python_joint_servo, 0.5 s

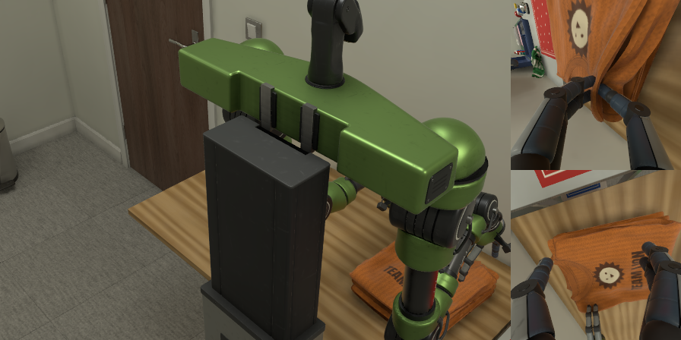R joints -11 2 117 -13 -81 -161, 516 -158 972, 0 1 -100, -99 17 0, 126, tips 0 -72 145, 12 71 147, -12 71 147. L joints -3 21 75 8 -96 -89, 589 74 895, -4 -74 -67, 4 67 -74, 0, tips 0 10 147, 12 -7 148, -12 -8 148. Torso joints 695. Base. Camera -716 -625 2109, 56 60 -58, 73 -68 0
right.servo_j([-0.198, 0.040, 2.036, -0.233, -1.412, -2.812])
right.gripper.move(0.126)
right.move_thumb(0.000, -0.072, 0.145)
right.move_index(0.012, 0.071, 0.147)
right.move_middle(-0.012, 0.071, 0.147)
left.servo_j([-0.058, 0.364, 1.312, 0.133, -1.673, -1.552])
left.gripper.move(0.000)
left.move_thumb(0.000, 0.010, 0.147)
left.move_index(0.012, -0.007, 0.148)
left.move_middle(-0.012, -0.008, 0.148)
torso.move(0.695)
base.move(0.000, 0.000, 0.000)

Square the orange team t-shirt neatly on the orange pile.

right.gripper.move(0.125)
right.move_thumb(0.000, -0.071, 0.145)
right.move_index(0.012, 0.070, 0.147)
right.move_middle(-0.012, 0.070, 0.147)
left.servo_j([-0.097, 0.321, 1.494, 0.106, -1.803, -1.501])
left.move_thumb(0.000, -0.015, 0.134)
left.move_index(0.012, 0.012, 0.138)
left.move_middle(-0.012, 0.010, 0.139)
